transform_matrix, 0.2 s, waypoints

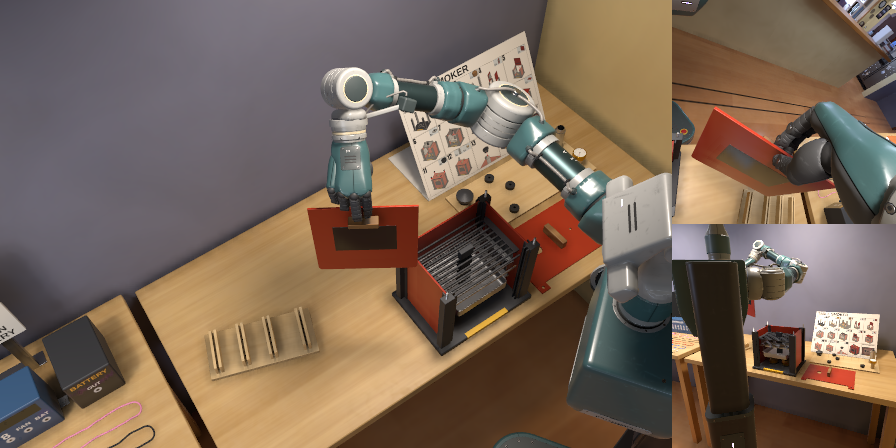R 529 -77 490, -3 6 -100, -38 92 7, 0, tips 15 39 123, 23 52 126, 6 51 125, -10 40 59, -21 38 54. Base. Camera 201 592 1477, 30 -51 -81, -92 -39 -9
matrix: -0.924 -0.381 -0.030 0.529 -0.382 0.922 0.058 -0.077 0.005 0.065 -0.998 0.490; gripper: 0.000; thumb: 0.015 0.039 0.123; index: 0.023 0.052 0.126; middle: 0.006 0.051 0.125; ring: -0.010 0.040 0.059; little: -0.021 0.038 0.054
base: 0.000 0.000 0.000

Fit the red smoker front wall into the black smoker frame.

matrix: -0.924 -0.381 -0.030 0.529 -0.382 0.922 0.058 -0.078 0.005 0.065 -0.998 0.491; thumb: 0.020 0.076 0.102; index: 0.018 0.030 0.115; middle: 0.004 0.034 0.113; little: -0.020 0.038 0.054
base: -0.027 -0.043 0.000
